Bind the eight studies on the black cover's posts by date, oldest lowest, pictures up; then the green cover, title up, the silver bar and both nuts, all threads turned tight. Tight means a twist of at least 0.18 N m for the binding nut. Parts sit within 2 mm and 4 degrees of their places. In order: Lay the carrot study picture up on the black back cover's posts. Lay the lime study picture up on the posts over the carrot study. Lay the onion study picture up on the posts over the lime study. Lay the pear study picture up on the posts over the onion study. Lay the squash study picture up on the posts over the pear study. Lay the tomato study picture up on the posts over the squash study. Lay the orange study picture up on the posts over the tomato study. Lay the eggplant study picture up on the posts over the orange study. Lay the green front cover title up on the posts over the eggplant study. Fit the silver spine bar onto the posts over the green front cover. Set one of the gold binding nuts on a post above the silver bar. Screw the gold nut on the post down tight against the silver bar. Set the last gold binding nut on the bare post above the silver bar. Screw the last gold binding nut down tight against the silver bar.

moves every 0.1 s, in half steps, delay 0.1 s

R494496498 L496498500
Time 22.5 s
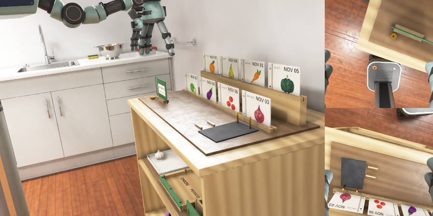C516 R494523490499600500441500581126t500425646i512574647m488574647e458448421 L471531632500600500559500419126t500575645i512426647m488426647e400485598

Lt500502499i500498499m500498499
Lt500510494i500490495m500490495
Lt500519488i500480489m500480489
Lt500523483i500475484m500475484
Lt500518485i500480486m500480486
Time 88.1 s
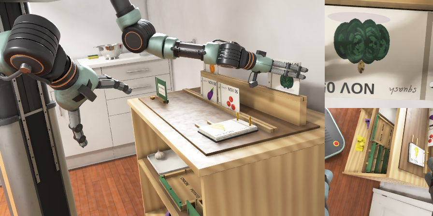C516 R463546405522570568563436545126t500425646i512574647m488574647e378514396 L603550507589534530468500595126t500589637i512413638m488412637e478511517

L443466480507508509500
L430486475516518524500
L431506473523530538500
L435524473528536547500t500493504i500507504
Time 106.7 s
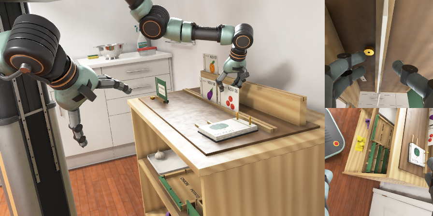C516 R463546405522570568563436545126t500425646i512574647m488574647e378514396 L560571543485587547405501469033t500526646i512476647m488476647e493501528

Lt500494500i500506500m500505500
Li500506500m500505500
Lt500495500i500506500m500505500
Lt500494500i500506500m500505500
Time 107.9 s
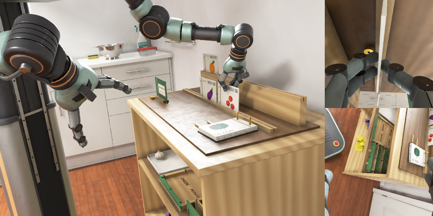C516 R463546405522570568562436545126t500425646i512574647m488574647e378514396 L560571543485587548405501469000t500510647i512493648m488493647e493501528

Lt500491496i500506497
Lm500503498
Lm500504498
hold
Li500506497
L498496499
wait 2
L500494496
L501492492
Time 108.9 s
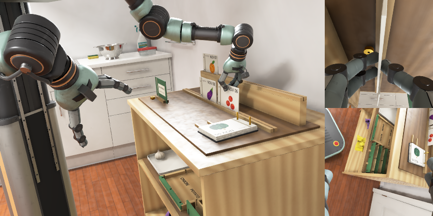C516 R463546405522570568563436545126t500425646i512574647m488574647e378514396 L560571542485587548405501468000t500509646i512494647m488493646e493501528

L502494490
L500498489
L499500491500500500500
hold
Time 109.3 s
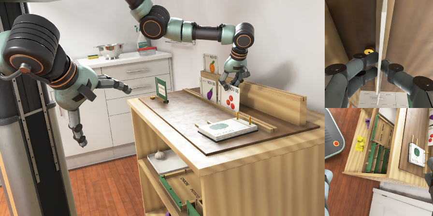C516 R463546405522570568562436545126t500425646i512574647m488574647e378514396 L561570541485586548405501468000t500509646i512493647m488493646e494501527

hold
hold
L498498499500500500500
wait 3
L498498499
hold
hold
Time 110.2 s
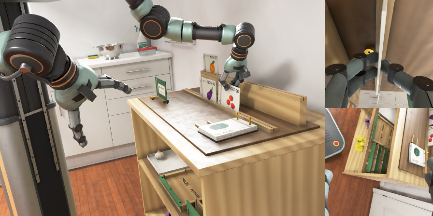C516 R463546405522570568562436545126t500425646i512574647m488574647e378514396 L561570541485586548405501468000t500510646i512493647m488492647e494501527

Li500507497m500503499
Lt500495498i500505498m500502500
Lt500498500i500501500m500501500
Lt500501500i500499500m500499500
Lt500502500i500498500m500498500
Lt500504499i500496499m500496499
Lt500504500i500495500m500495500
Lt500511500i500487500m500488500
Li500489500m500490501
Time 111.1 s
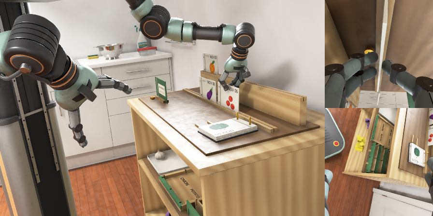C516 R463546405522570568563436545126t500425646i512574647m488574647e378514396 L561570541485586548405501468008t500514646i512489647m488488646e494501527

hold
hold
hold
hold
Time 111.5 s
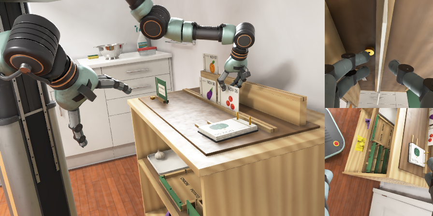C516 R463546405522570568563436545126t500425646i512574647m488574647e378514396 L561570541485586548405501468026t500522646i512479647m488480647e494501527

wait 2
L503476484t500504500i500496500m500495500
L507454468t500507500i500493500m500492500
L508446466m500493500
L505452472499498502500
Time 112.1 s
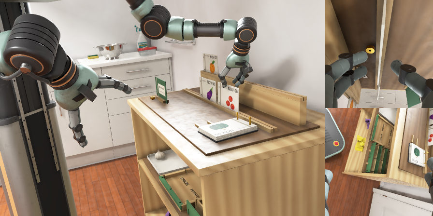C516 R463546405522570568563436545126t500425646i512574647m488574647e378514396 L562563536485586548405501468037t500528646i512474647m488474647e494501526

L503470484
hold
L497498501500500500500
hold
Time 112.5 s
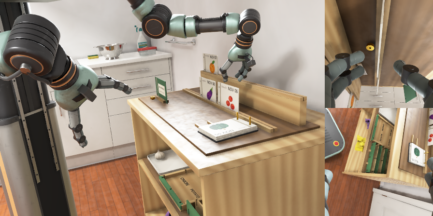C516 R463546405522570568563436545126t500425646i512574647m488574647e378514396 L563560534484587547405500468040t500529646i512472647m488472647e495500525

Lt500504500i500496500m500496500
Lt500512500i500487500m500487500
Lt500520500i500479500m500480500
Lt500525500i500474500m500474500
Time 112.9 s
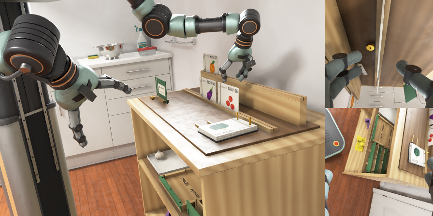C516 R463546405522570568563436545126t500425646i512574647m488574647e378514396 L563560534484587547405500468060t500539646i512462647m488462647e495500525

Lt500526499i500472499m500474499
Lt500529499i500476500m500476500
Lt500527494i500475495m500475495
Lt500525490i500472488m500471488
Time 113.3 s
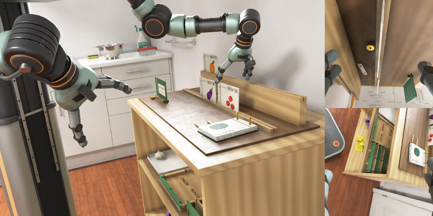C516 R463546405522570568563436545126t500425646i512574647m488574647e378514396 L563560534484587547405500468126t500573645i512430647m488431647e495500525

Lt500526483i500469483m500469483
Lt500515490i500487494m500486494
Lt500492506i500509506m500509506
Lt500493505i500508505m500508505
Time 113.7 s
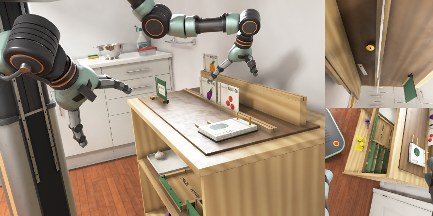C516 R463546405522570568563436545126t500425646i512574647m488574647e378514396 L563560534484587547405500468126t500593634i512409637m488409637e495500525

Lt500499501i500501499m500501499
hold
Li500495496
hold
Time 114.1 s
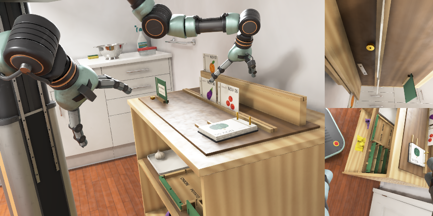C516 R463546405522570568563436545126t500425646i512574647m488574647e378514396 L563560534484587547405500468126t500592635i512410636m488410636e495500525

hold
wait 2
L493500497506514496500t500500499
L485502494511530494500
L480506491516546492500
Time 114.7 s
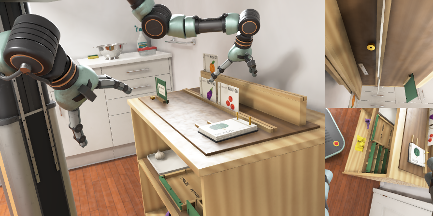C516 R463546405522570568563436545126t500425646i512574647m488574647e378514396 L562560534491585552403503478126t500591635i512410636m488410636e491503526

L478508491523554488500m500499500
L476510490525558487500
L478514491525560487500
L483516495525558487500
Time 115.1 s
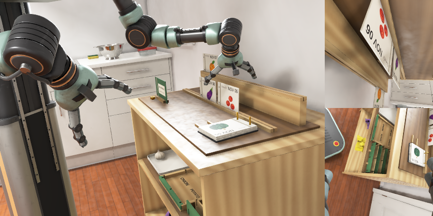C516 R463546405522570568562436545126t500425646i512574647m488574647e378514396 L559562532518576562402511514126t500592634i512410636m488409636e473510527

L482520497525558487500
L484522497525558487500
L485524500526560485500
L487528505526560485500
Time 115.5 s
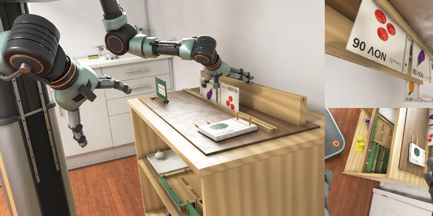C516 R463546405522570568562436545126t500425646i512574647m488574647e378514396 L556567531556559559422513561126t500592634i512410636m488409636e455513531

L488528512523558486500
L491530522523556486500
L491528531523554486500
L494522530519544491500
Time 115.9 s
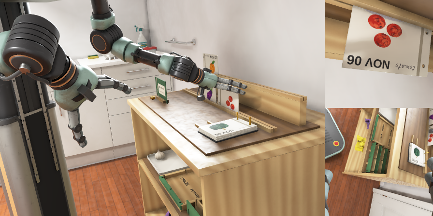C516 R463546405522570568562436545126t500425646i512574647m488574647e378514396 L555573535581543540454505589126t500592634i512410636m488409636e444509540

L495518526515532495500
L498508514508516497500
hold
hold
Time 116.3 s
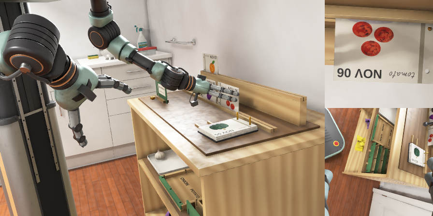C516 R463546405522570568562436545126t500425646i512574647m488574647e378514396 L555575538587539530468500595126t500592634i512410636m488409636e443507544

L499486487493486501500t500498502i500504503m500507504
L502476475483472504500t500490507i500512508m500515509
L504468469475456507500t500490508m500514509
L507466473475448509500t500489507i500512507m500512507
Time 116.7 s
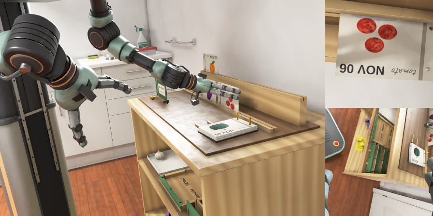C516 R463546405522570568562436545126t500425646i512574647m488574647e378514396 L555572535582543538455507589126t500587638i512416640m488417641e445509540

L510468482474444511500t500489506i500511505m500511504
L512470492473442513500t500489504i500510503m500512502
L512472498473442513500i500509502m500511501
L512476503475442513500t500494501i500514501m500512500
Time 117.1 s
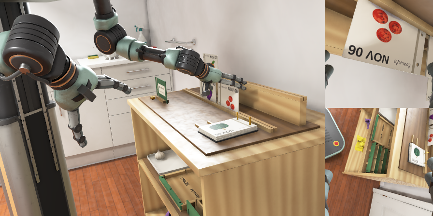C516 R463546405522570568562436545126t500425646i512574647m488574647e378514396 L557566533558558557423517561126t500574645i512429646m488432647e456512532

L512480507475442513500t500495500i500513500m500512500
L513480510475440513500t500493500i500512500m500512500
L513482510474440515500t500490500i500511500m500512500
L515484511476442516500t500490500i500512500m500512500
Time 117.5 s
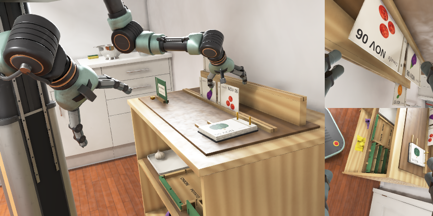C516 R463546405522570568563436545126t500425646i512574647m488574647e378514396 L560562534520576562402515514101t500564646i512445647m488447647e475509529

L512488512476444516500t500491500i500512500m500512500
L512488512476446516500t500491500i500512500m500512500
L507490509481456514500t500491500i500512500m500512500
L505490509487468510500t500490500i500512500m500512500
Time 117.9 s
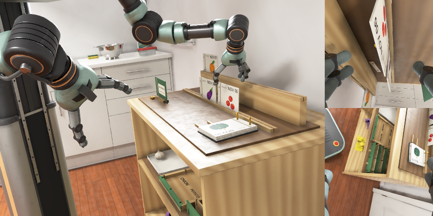C516 R463546405522570568563436545126t500425646i512574647m488574647e378514396 L562561536492585552403504478079t500555646i512457647m488460647e492502527

L500494504494484504500t500490500i500512500m500511500
Lt500490500i500505500m500505500
Lt500490500i500505500m500504500
Lt500489500i500504500
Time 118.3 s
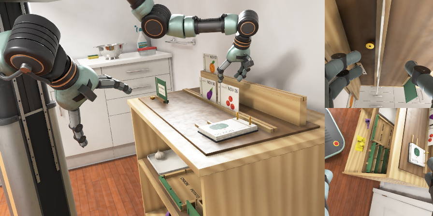C516 R463546405522570568563436545126t500425646i512574647m488574647e378514396 L562560537484586547405500467057t500543646i512468647m488470647e495500527

Lt500488500
Lt500498499m500503499
Lt500498500m500501500
Lt500498500i500502500m500501500
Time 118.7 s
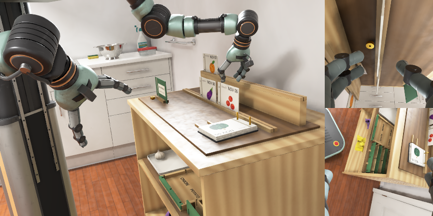C516 R463546405522570568563436545126t500425646i512574647m488574647e378514396 L562560537484586548405500468045t500534646i512472647m488473646e494500527

Lt500493499i500504499m500503500
Lt500496500i500500499m500499500
Li500499500m500499500
hold
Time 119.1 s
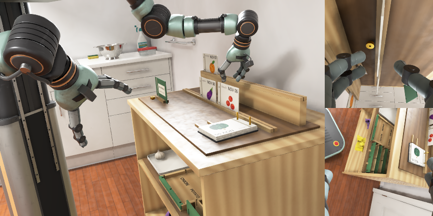C516 R463546405522570568563436545126t500425646i512574647m488574647e378514396 L562560537484586548405500468039t500529645i512473646m488473646e494500527

L496510505
L492524514
L490534519
L491534522
